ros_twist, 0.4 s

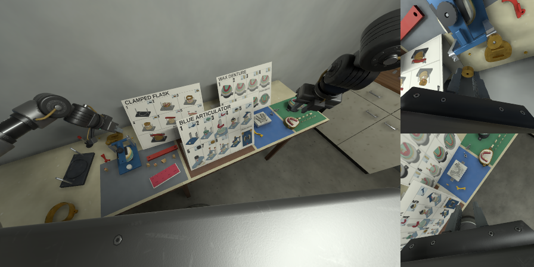R 464 -434 342, 32 -14 -94, -40 -91 0, 26. L 577 393 148, 34 -13 -93, 37 93 0, 26. Base. Camera 121 -6 725, 56 -5 -83, -9 -100 0

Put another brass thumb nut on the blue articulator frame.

right_twist: {linear: {x: 0.000, y: 0.000, z: 0.000}, angular: {x: 0.00, y: 0.00, z: 0.00}}
right_gripper: {position: 0.026}
left_twist: {linear: {x: -0.026, y: -0.063, z: -0.029}, angular: {x: 0.00, y: -0.02, z: 0.28}}
left_gripper: {position: 0.020}
cmd_vel: {linear: {x: 0.000, y: 0.000}, angular: {z: 0.000}}
